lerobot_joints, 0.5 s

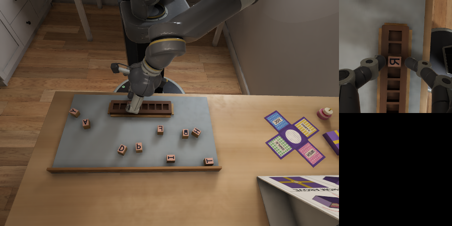R joints -62 72 -87 132 42 68 114, 411 -147 861, -12 -39 -91, -97 24 2, 33, tips 0 -29 176, 30 115 165, 0 27 178, -30 115 165. Torso joints 695. Camera 824 -160 1406, -51 20 -84, 27 96 7
{"j1.pos": -61.6, "j2.pos": 71.5, "j3.pos": -87.3, "j4.pos": 132.4, "j5.pos": 41.8, "j6.pos": 67.6, "j7.pos": 113.6, "grip.pos": 22, "thumb_x.pos": 0.0, "thumb_y.pos": -29.5, "thumb_z.pos": 175.6, "index_x.pos": 30.3, "index_y.pos": 114.9, "index_z.pos": 164.9, "middle_x.pos": 0.0, "middle_y.pos": 26.9, "middle_z.pos": 177.5, "ring_x.pos": -30.3, "ring_y.pos": 114.9, "ring_z.pos": 164.8, "t1.pos": 695.5}

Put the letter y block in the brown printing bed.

{"j1.pos": -52.7, "j2.pos": 68.2, "j3.pos": -89.2, "j4.pos": 129.6, "j5.pos": 38.3, "j6.pos": 70.1, "j7.pos": 111.9, "grip.pos": 19, "thumb_x.pos": 0.0, "thumb_y.pos": -27.8, "thumb_z.pos": 175.6, "index_x.pos": 30.3, "index_y.pos": 124.2, "index_z.pos": 156.9, "middle_x.pos": 0.0, "middle_y.pos": 24.8, "middle_z.pos": 177.1, "ring_x.pos": -30.3, "ring_y.pos": 124.3, "ring_z.pos": 157.9, "t1.pos": 695.5}
